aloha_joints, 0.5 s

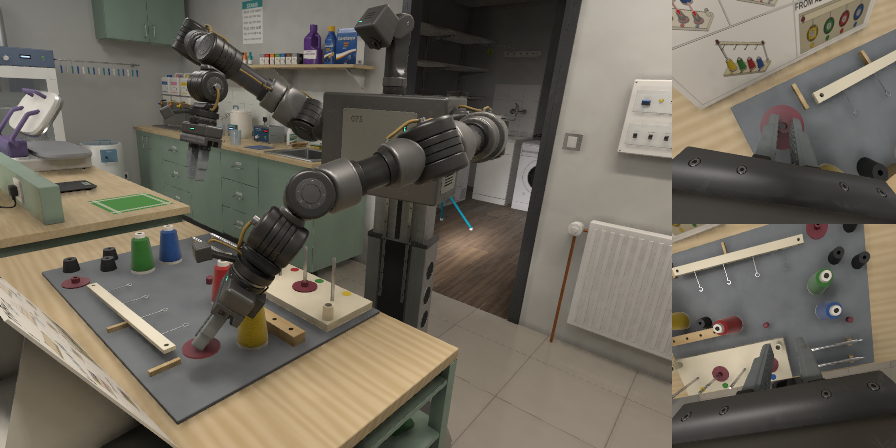R joints 135 43 -120 124 -73 16 -2, 474 -309 265, 20 -4 -98, -20 -98 0, 30. L joints 92 5 -118 50 -33 17 -81, 757 22 87, 36 -45 -82, -78 -62 -1, 16. Torso joints 778. Base. Camera 1160 506 476, -82 -49 -30, -53 85 4
[1.609, 0.080, -2.055, 0.877, -0.569, 0.292, -1.419, 0.14, 2.354, 0.748, -2.097, 2.173, -1.282, 0.271, -0.029, 0.27, 0.778, 0.000, 0.000, 0.000]

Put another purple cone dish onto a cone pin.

[1.718, 0.228, -1.996, 1.226, -0.624, 0.164, -1.354, 0.00, 2.357, 0.747, -2.095, 2.179, -1.283, 0.271, -0.022, 0.26, 0.778, 0.000, 0.000, 0.000]
